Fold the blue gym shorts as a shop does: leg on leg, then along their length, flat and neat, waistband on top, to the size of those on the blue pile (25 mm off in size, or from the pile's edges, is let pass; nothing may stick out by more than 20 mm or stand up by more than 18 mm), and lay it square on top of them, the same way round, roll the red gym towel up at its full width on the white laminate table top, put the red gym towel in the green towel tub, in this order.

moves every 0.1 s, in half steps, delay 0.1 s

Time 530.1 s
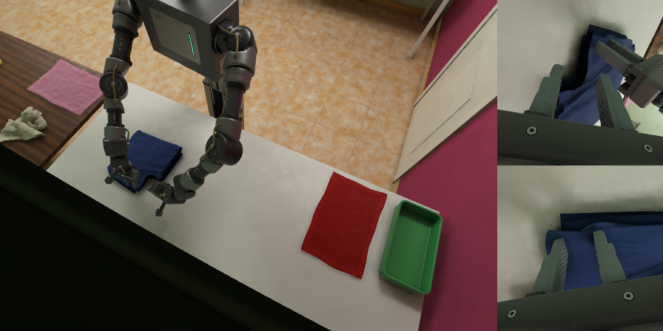C563 R357809381493599485408499538030e365707444 L389793366433567533440426530037e477703369

hold
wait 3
R500498500
R499486502
R499474502
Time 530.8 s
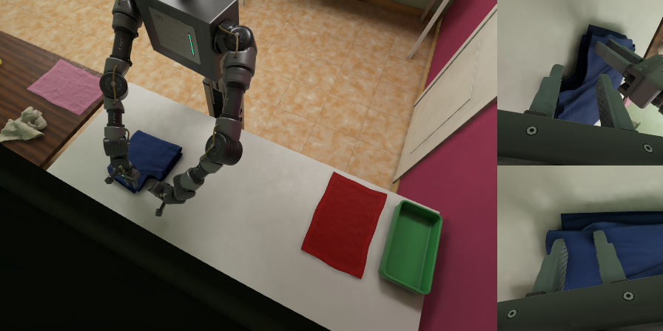C563 R357809381493599485408499538030e365707444 L389793366433567533440426530037e477703369

R500464500
R497462501
R485456514504502498500
R472454527508504496500
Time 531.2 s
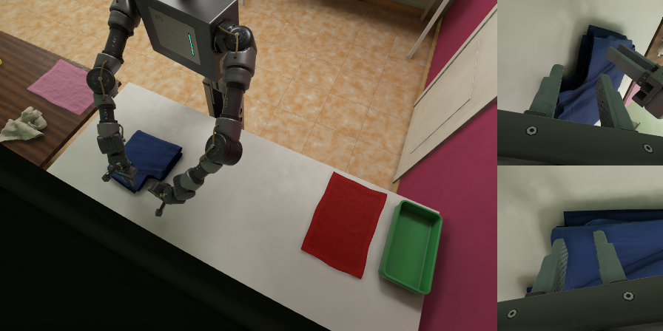C563 R357802381493599485408499538030e357701443 L389793366433567533440426530037e477703369

R463450533511506495500
R461454536512506493500
R457464538512504493500
R454478539512504493500
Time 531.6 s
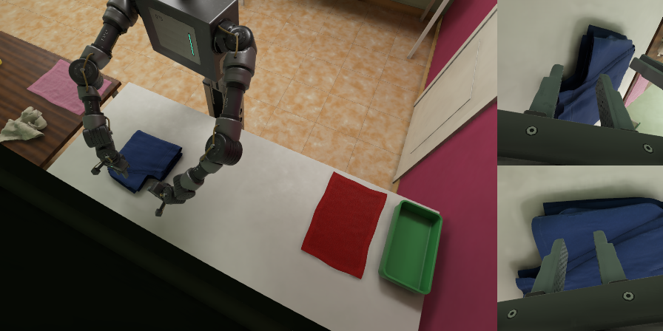C563 R350793388496600492409500542030e345693445 L388793366433567533440426530037e477703369

R452484538512504493500e467480513
R454486536512506493500
R470490523
R488496511
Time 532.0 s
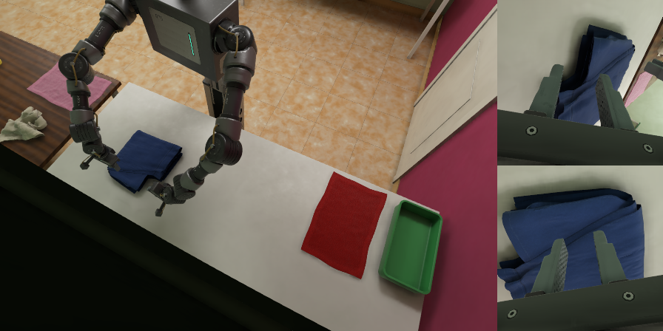C563 R340789396500600500411500545030e336689449 L389793366434567533440426530037e477703369

R501500503
hold
hold
hold
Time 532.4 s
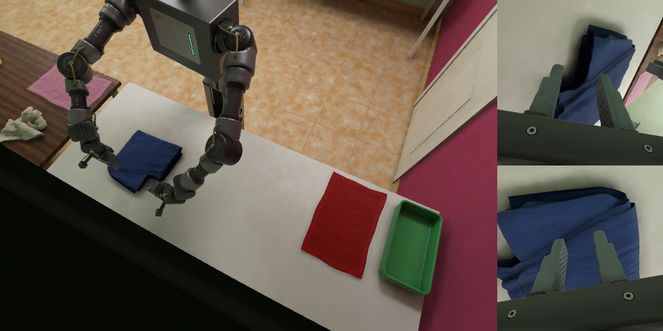C563 R340789396500600500411500545030e335689449 L389793366433567533440426530037e477703369

R516492509500502500500 L507486505502496494500
R533484515500504500500 L515474510505492489500
R541480521500506500500 L520464514505488486500
R543480522500506500500 L521466515505488486500
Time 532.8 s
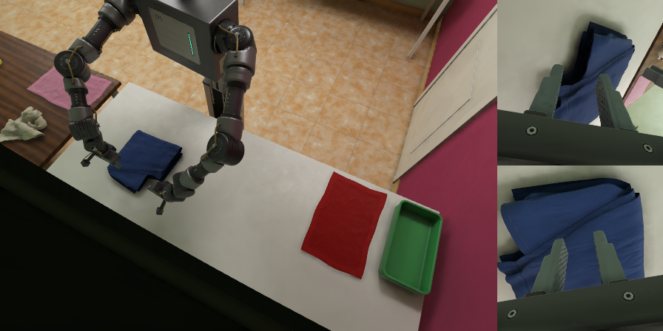C563 R344787398500600500411500546030e334687449 L390790367436569532436428526037e479700367

R544480520500506500500 L523466513506488487500
R538482519500506500500 L519470511506490487500
R524490511 L510480507504494491500
R508496506501502498500
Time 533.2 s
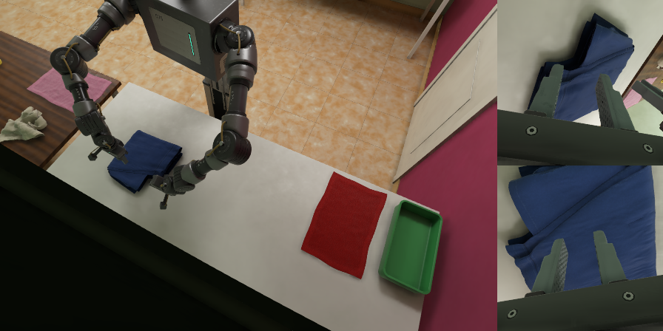C563 R353783402500600500414500550030e331685451 L395783370440574530427434518037e485692364

L501500503
hold
hold
R514490512500512500500 L509490516502490494500
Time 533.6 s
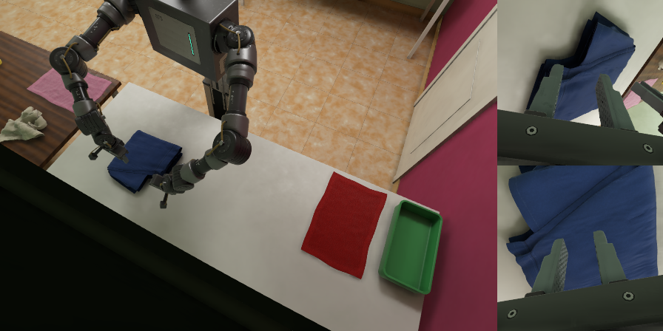C563 R352783402501600500414500551030e331685451 L395783370440574530427434518037e485692364

R525480524500526500500 L515480532502482489500
R530476530500532500500 L519474540503476485500
R529476532500532500503 L522476542501476484500
R529476532502532501500 L521476541503476485500
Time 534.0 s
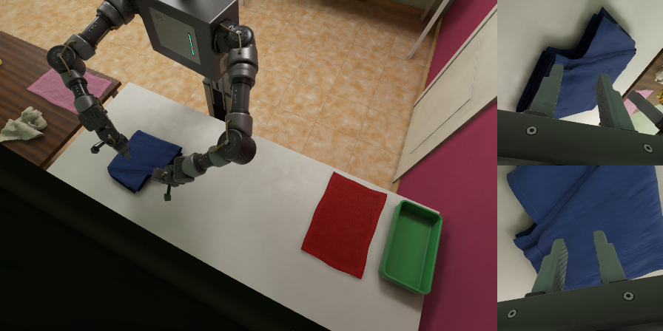C563 R358779407500600500425500567032e327685453 L398779377444579522419441505037e490688363

R529476529502534501500e492482502 L520476538503476485500e508476496
R530478528500534500500e494472498 L520478538503476485500e499474494
R530478530500532500500e495468497 L519478540503476485500e493474495
R529476532500532500500e498470496 L519478542504476483500e488478497
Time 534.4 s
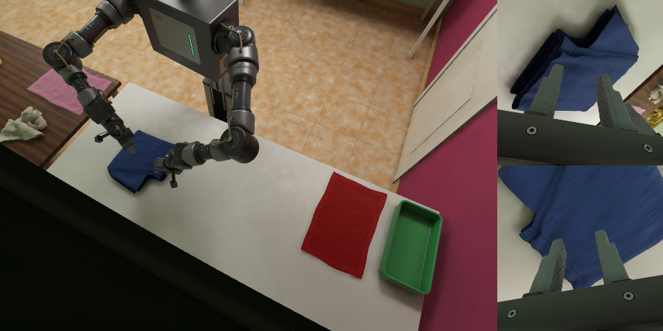C563 R364774413500600500443500582033e326681453 L403774385449585514414450489037e491683362

R529474532501532498500e501468496 L519476542504476483500e482480498
R529476532501532498500e499476497 L521478541502476482500
R530478530500532500503e503480495 L519476540503476485500
R530478530500534500500e503480495 L519476540503476485500
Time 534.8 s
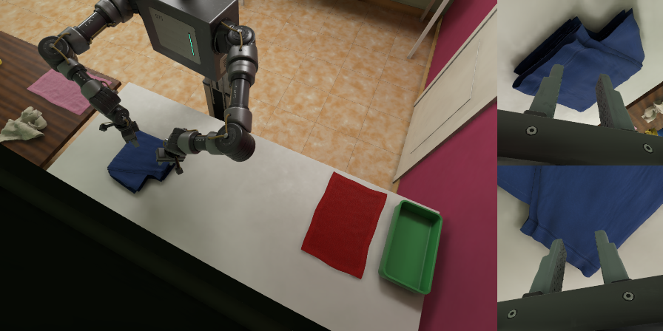C563 R370769420500600500463500593033e326675453 L407769393457590508412460473037e487679362

R529476529500534500500e508476491 L519476540504476483500
R530476530503532499500e512468489 L519476540504476483500
R530476530503532499500e512466489 L519476540501476484500
R530478530500532500500e511472491 L521478541501476484500
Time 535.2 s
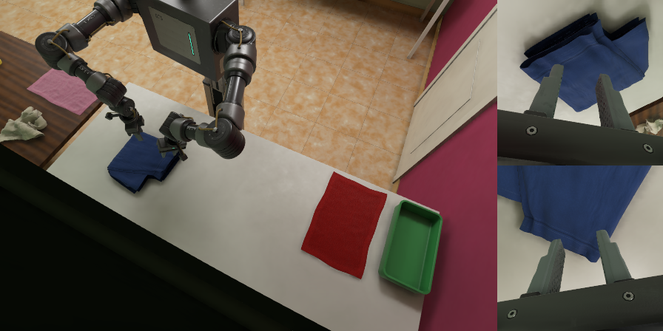C563 R375765425500600500483500599036e327671451 L410765400465593504414469459037e480674362

R529478532500532500500 L522478539504476483503
R529474529500532500500e510472492 L519476540504476483500
R530478530501532498500 L521480541504476483500
R530476530500532500500 L521476541501476484500
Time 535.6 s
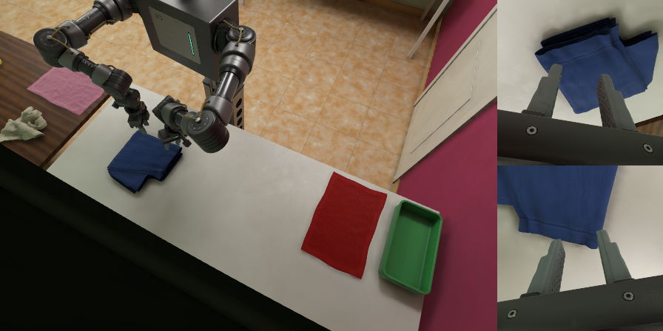C563 R382760432500600500509500600036e330665449 L415760409476597500420481443040e465666365

R529476532502534501503e521472487 L521476541502474482500
R530476530500534500500 L519476540504474483500
R530476530500532500500 L521478541503476485500
R530476530501532498500e521470490 L522478539503476485500
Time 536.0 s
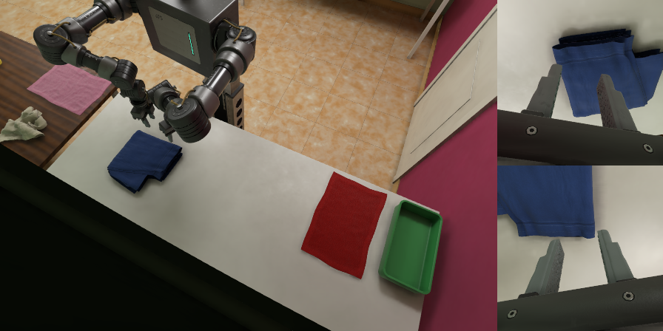C563 R388755438500600500532500595039e334660447 L419755417487599499430490429040e453659370

R530476530501532498500e530460489 L521476541503476485500
R530476530502532501500e533464487 L522476539502476482500
R529478529502530501500e528476488 L520478538501476484500
R516486518500520500500 L513486523502484489500
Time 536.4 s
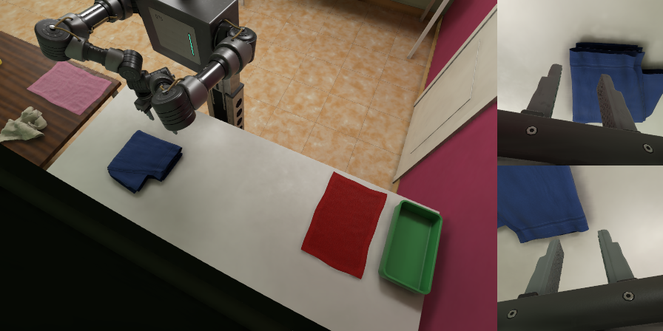C563 R394750444500600500552500586039e341653444 L423750425498600499442498418040e443652376

hold
hold
hold
hold
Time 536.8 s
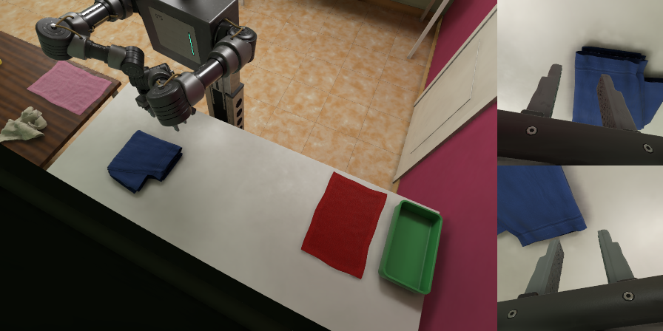C563 R395750445500600500555500584039e341653444 L424750426500600500445500417040e442652376

hold
L501500503 B499500496
B498500490
B497500482
